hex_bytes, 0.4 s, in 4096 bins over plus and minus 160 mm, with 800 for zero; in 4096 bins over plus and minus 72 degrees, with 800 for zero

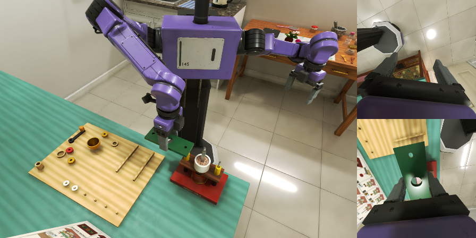R -22 522 443, 0 100 0, 47 0 88, 57. L 510 502 685, 0 100 0, 50 0 -87, 94. Base. Camera 1553, 1 69 72, 100 -2 0

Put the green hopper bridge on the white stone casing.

4649518107FD80180E7EB800800800800800800000800800800
